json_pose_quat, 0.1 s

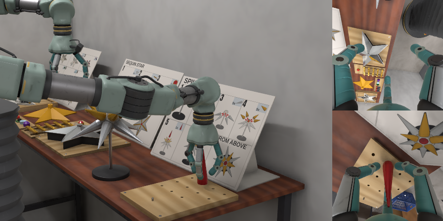R 641 -364 37, 0 0 -100, 0 -100 0, 40, tips 0 -28 147, 24 14 147, -24 15 147. L 517 146 257, 0 0 -100, -86 -51 0, 114, tips 0 65 146, 57 -32 146, -56 -33 147. Base. Camera -465 -1342 595, 68 69 -25, 72 -70 0
{"right": {"position": [0.641, -0.364, 0.037], "rotation": [0.002, 1.000, -0.002, 0.000], "gripper": 0.040, "thumb": [0.000, -0.028, 0.147], "index": [0.024, 0.014, 0.147], "middle": [-0.024, 0.015, 0.147]}, "left": {"position": [0.517, 0.146, 0.257], "rotation": [0.001, -0.869, 0.494, 0.001], "gripper": 0.114, "thumb": [0.000, 0.065, 0.146], "index": [0.057, -0.032, 0.146], "middle": [-0.056, -0.033, 0.147]}, "base": [0.000, 0.000, 0.000]}

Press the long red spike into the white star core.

{"right": {"position": [0.641, -0.363, 0.038], "gripper": 0.039, "thumb": [0.000, -0.027, 0.146], "middle": [-0.024, 0.014, 0.147]}, "left": {"position": [0.518, 0.146, 0.256], "gripper": 0.113, "thumb": [0.000, 0.064, 0.147], "index": [0.057, -0.033, 0.146], "middle": [-0.056, -0.033, 0.146]}}
